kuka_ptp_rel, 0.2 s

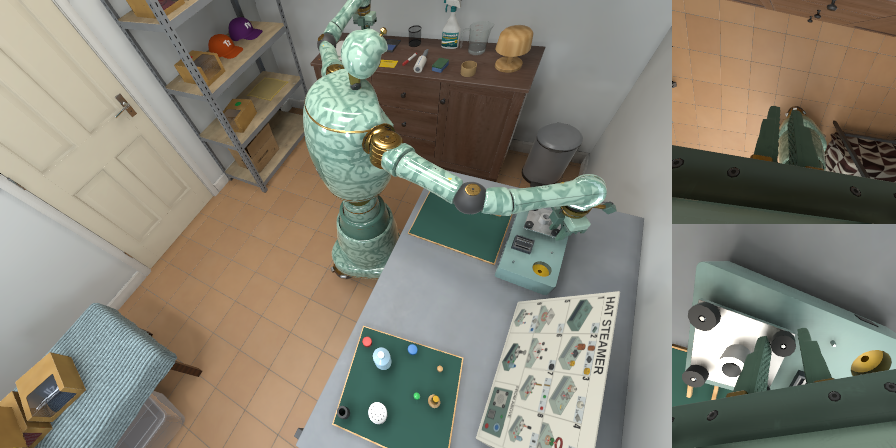R joints 87 70 -76 52 -131 111 -39, 461 -644 107, 0 0 -100, -26 -96 0, 30. L joints 75 84 -41 70 142 -153 -95, 364 659 233, -1 0 -100, 62 -78 -1, 11. Torso joints 328. Base. Camera -218 -971 1072, 4 58 -81, 92 -33 -19

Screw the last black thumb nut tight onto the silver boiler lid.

R: PTP_REL {A1 -0.01, A2 -0.07, A3 -0.02, A4 -0.07, A5 -0.02, A6 -0.04, A7 -0.23}
R: GRIP(21.1)
L: PTP_REL {A1 0.00, A2 -0.02, A3 0.01, A4 -0.05, A5 -0.03, A6 0.00, A7 -0.03}
